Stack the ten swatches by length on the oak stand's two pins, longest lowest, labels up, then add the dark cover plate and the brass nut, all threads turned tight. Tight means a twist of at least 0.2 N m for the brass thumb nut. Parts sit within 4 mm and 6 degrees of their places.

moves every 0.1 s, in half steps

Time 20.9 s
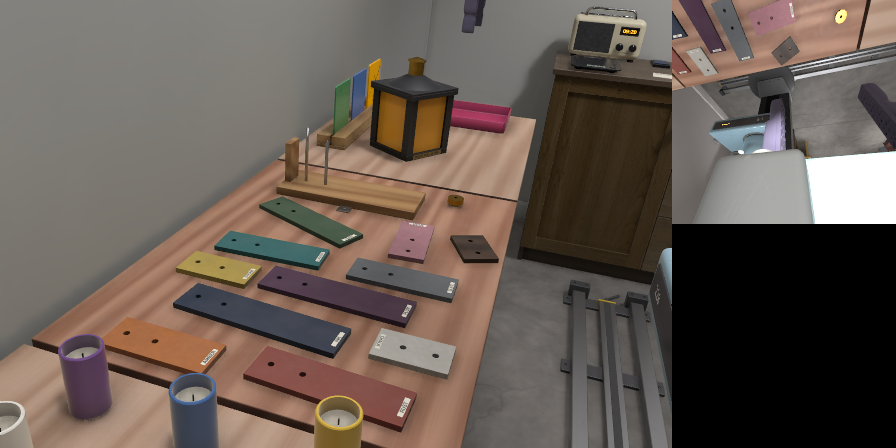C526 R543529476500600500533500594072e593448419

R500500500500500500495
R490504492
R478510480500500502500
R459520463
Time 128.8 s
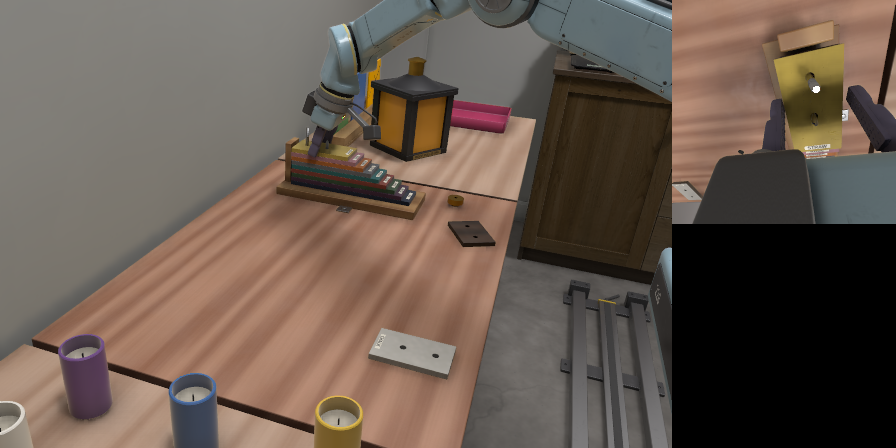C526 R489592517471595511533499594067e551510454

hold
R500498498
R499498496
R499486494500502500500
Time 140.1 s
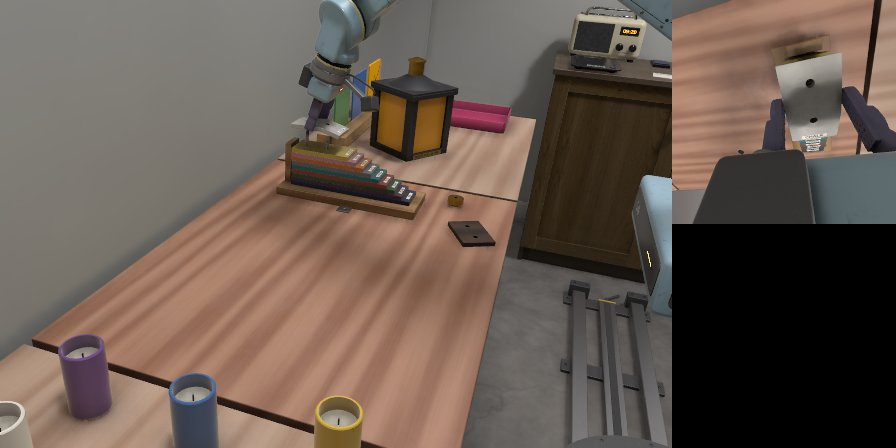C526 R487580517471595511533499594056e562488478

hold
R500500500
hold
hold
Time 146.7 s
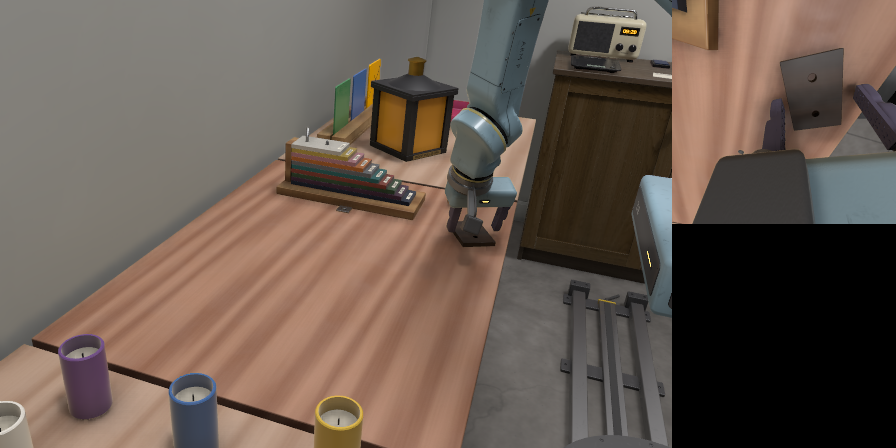C526 R550610482495595531599500516068e562483446

R504512499
R504512499
R502510502
R502508500
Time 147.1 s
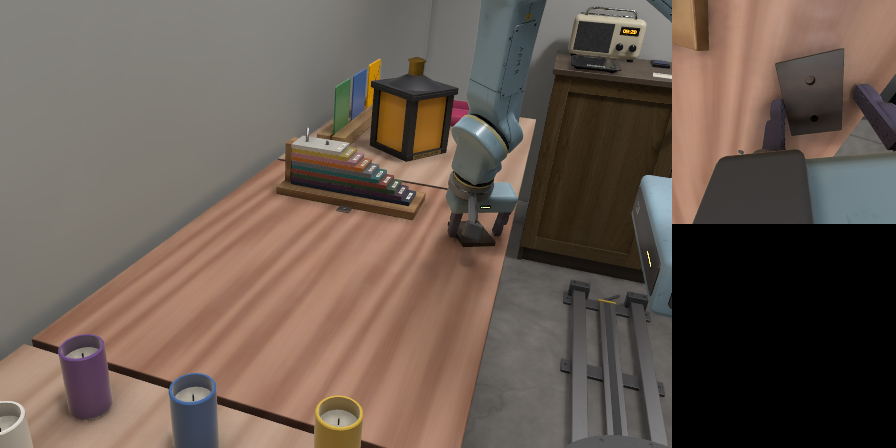C526 R551612482495595531599500516068e560484449

R502504500
hold
hold
R502504500500498500490
R500504500500498500490
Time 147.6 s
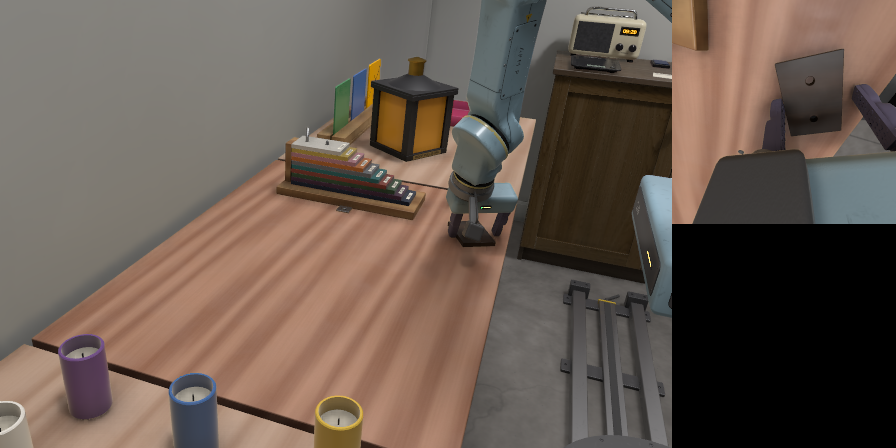C526 R551612482495595531599500516064e560485449

R500504500498500500485
hold
R500504500500500500500
hold
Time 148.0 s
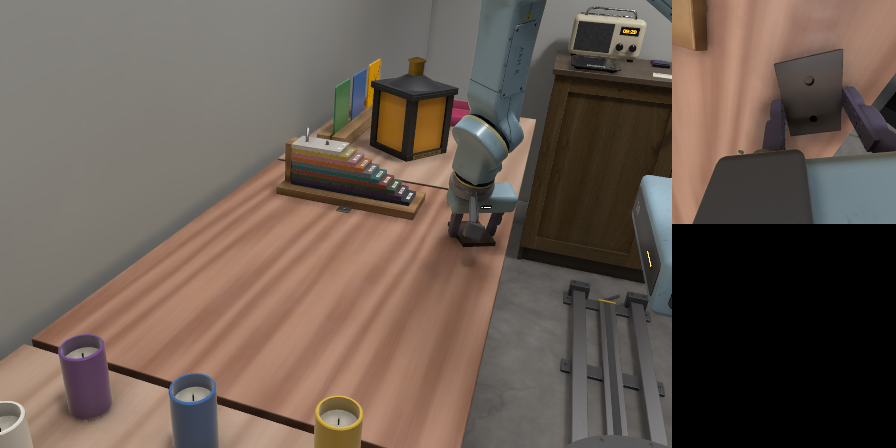C526 R551612482495595530599500516055e560484449

R500504500500500500495
hold
hold
R500486498
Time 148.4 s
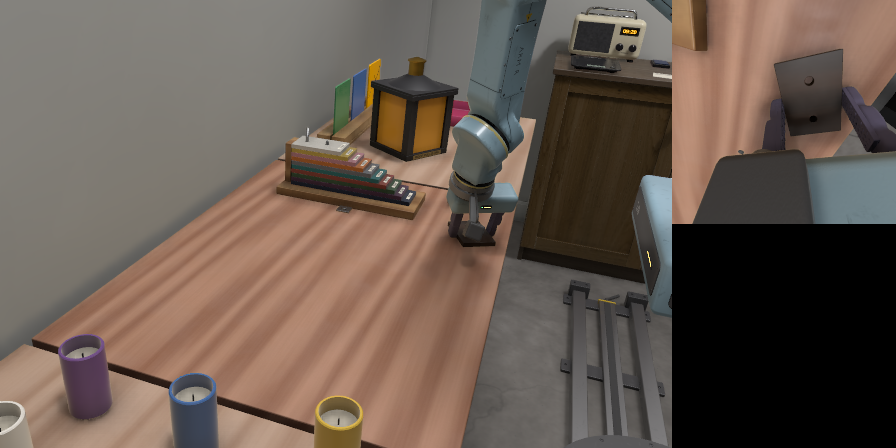C526 R551612482495595530599500516055e560484449

R500464500
R498436500500498500500
R494414503500496500500
R491400506500492500500
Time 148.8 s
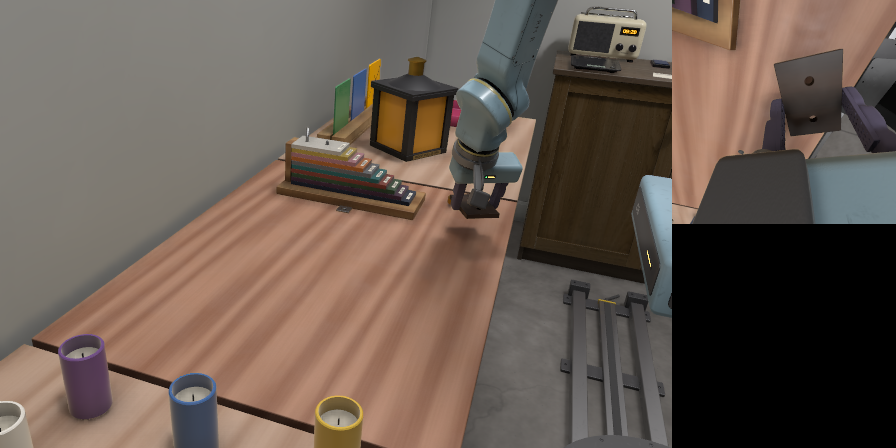C526 R550599483494595530598500518055e568475441

R485396509502488500500
R472406515502480500500
R461422519500470500500
R454452527500464500500
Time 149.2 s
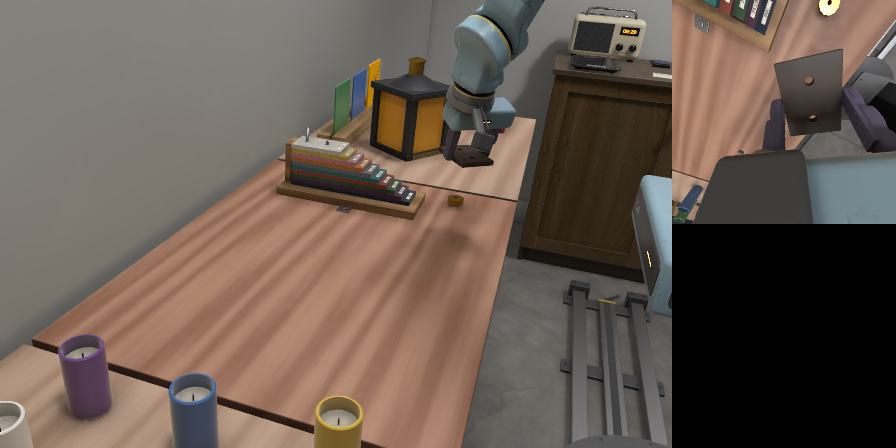C526 R545579485490595529595500532055e580465434

R454478527500462500500
R454496525500462500500
R454500525500462500500
R454500525500462500500
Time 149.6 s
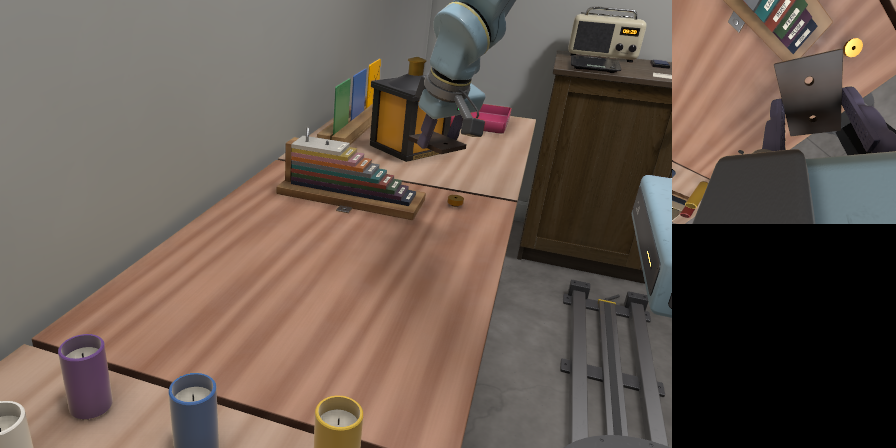C526 R534576492482595525579499561055e580463445

R454500525500460502500
R454500525500462502500
R454500525500462500500
R453502523500462500500
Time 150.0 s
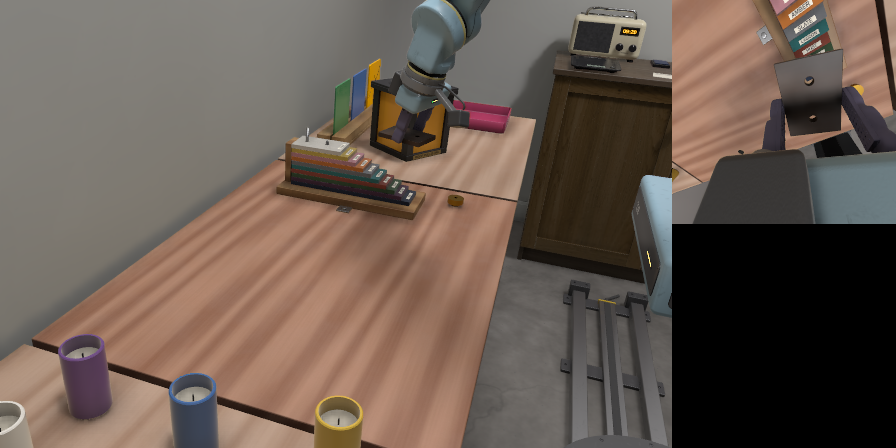C526 R525576496476595519561499579055e578464458

R454502525500462500500
R441500533500464500500
R426500542498468502500
R414502551498478502500e463546543
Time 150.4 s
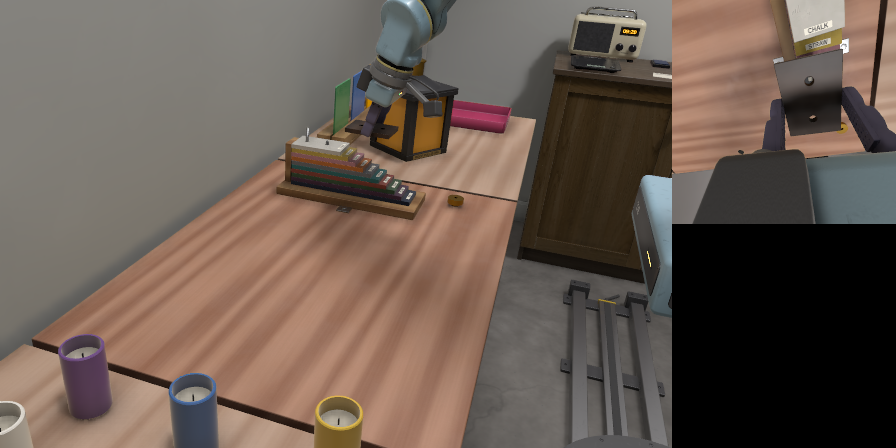C526 R510577505471595511535499594055e575469471

R409502556500490500500e454558529
R410504551e453564523
R421508547e460562524
R441514535500500502500e467552518
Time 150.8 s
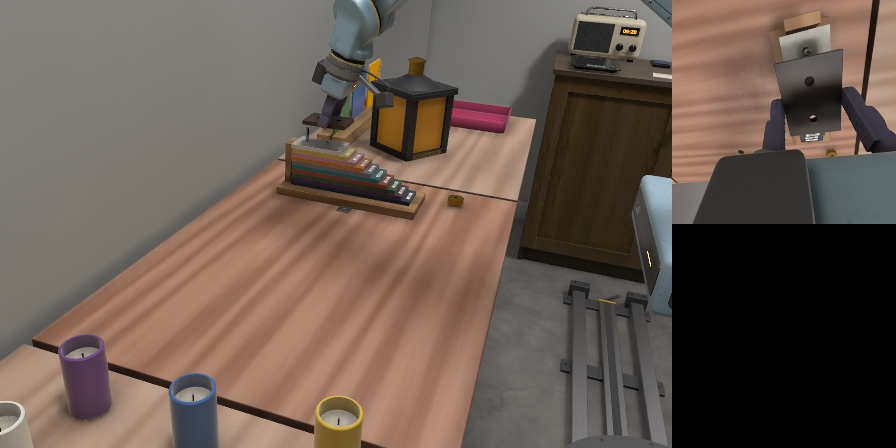C526 R491578516472595511533499595055e565482477

R465520521
R487514508
hold
hold
hold
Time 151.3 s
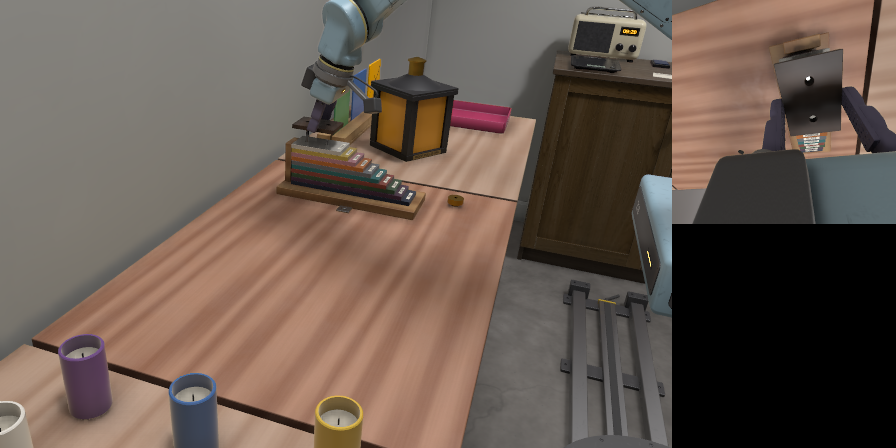C526 R488580518471595511532499595055e562487479

hold
R498500500
R498502500
R500506500
R500510500
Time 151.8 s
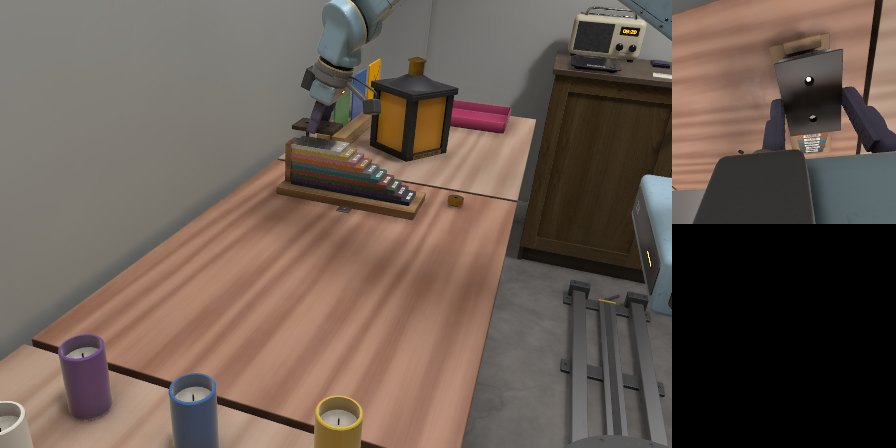C526 R488581518471595511532499595055e562488479

R500512500
R500512500
R502510500
R500510500
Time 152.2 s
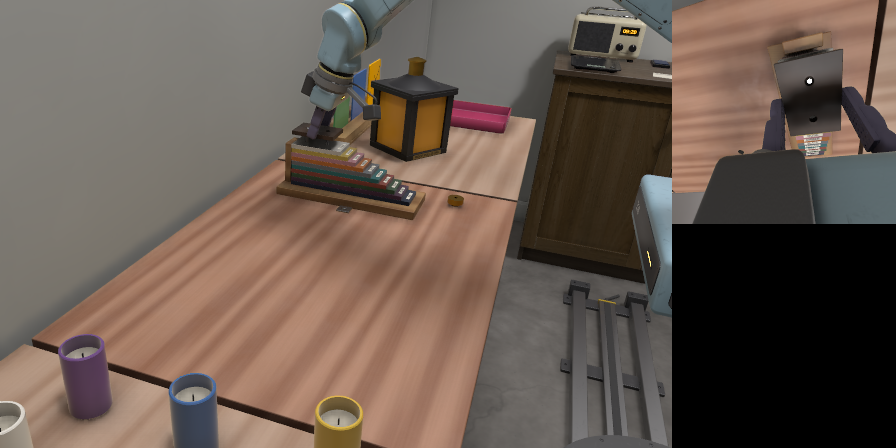C526 R488583518471595511533499595055e561489479

hold
hold
hold
R500506500
R500514500
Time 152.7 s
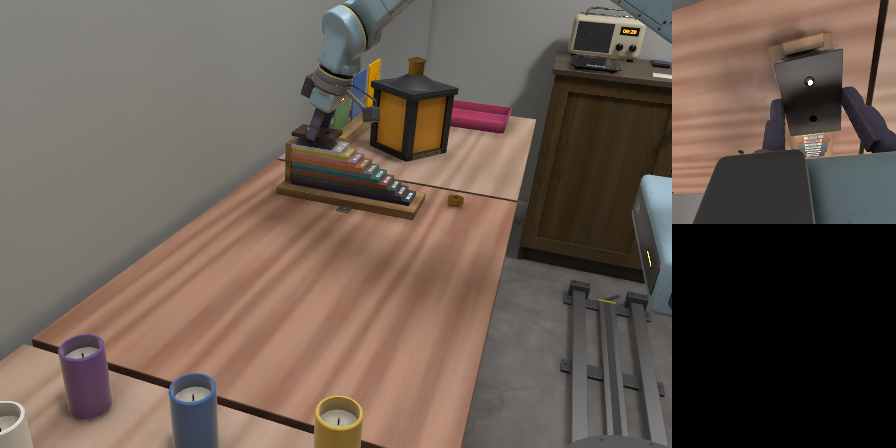C526 R488584518471595511533499595055e561490479

R500518500
R500516500
hold
hold
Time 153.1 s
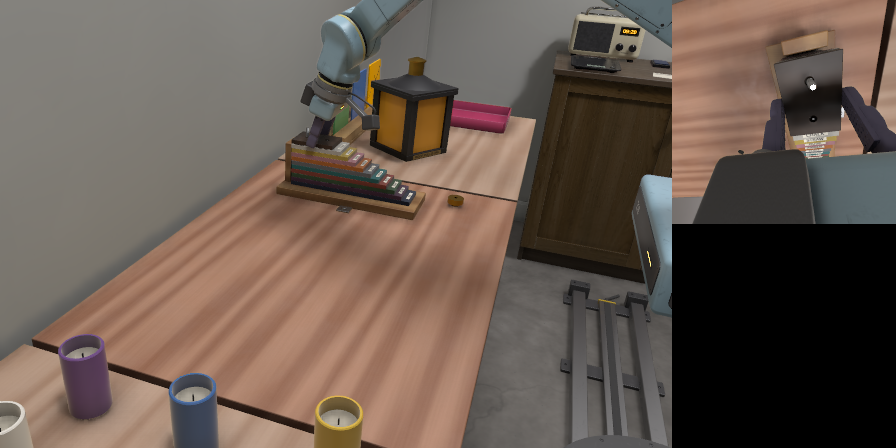C526 R488588518471595511533499595055e560491480

R500500500
hold
R500500500500500500510
R500500500500500500507
hold
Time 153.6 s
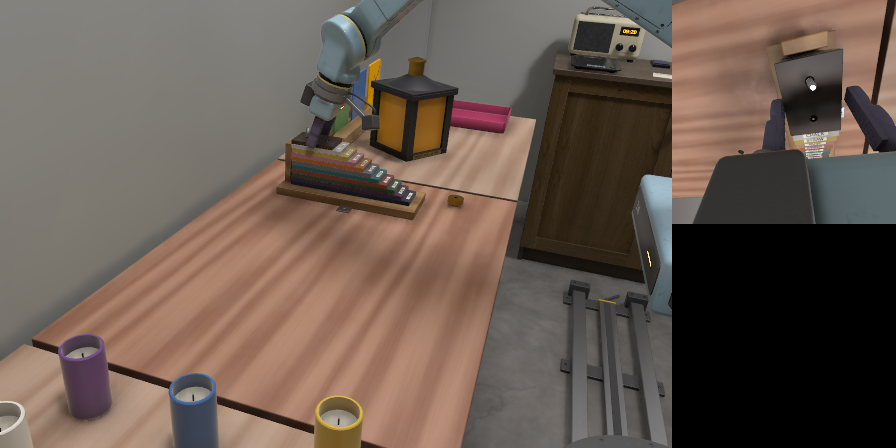C526 R488588518471595511533499595063e560491480

hold
hold
R500498498
R499494496
R503478495
